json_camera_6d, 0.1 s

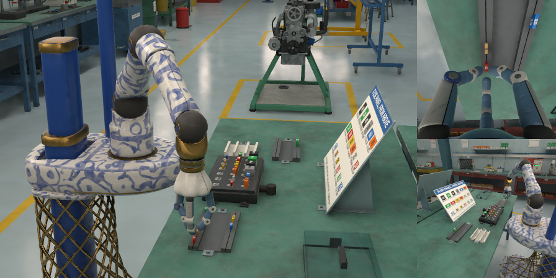R -35 210 1418, 2 95 32, 77 19 -61, 15, tips 0 -16 147, 13 7 147, -13 8 147. Base. Camera 705, -1 -95 -32
{"arm": {"position": [-0.035, 0.210, 1.418], "rotation": [0.642, -0.258, 0.722, 0.766, 0.194, -0.612], "gripper": 0.015, "thumb": [0.000, -0.016, 0.147], "index": [0.013, 0.007, 0.147], "middle": [-0.013, 0.008, 0.147]}, "base": [0.000, 0.000, 0.000]}

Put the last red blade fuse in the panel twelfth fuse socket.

{"arm": {"position": [-0.035, 0.216, 1.417], "rotation": [0.642, -0.253, 0.724, 0.766, 0.188, -0.614], "gripper": 0.015, "thumb": [0.000, -0.016, 0.147], "index": [0.013, 0.007, 0.147], "middle": [-0.013, 0.008, 0.147]}, "base": [0.000, 0.000, 0.000]}
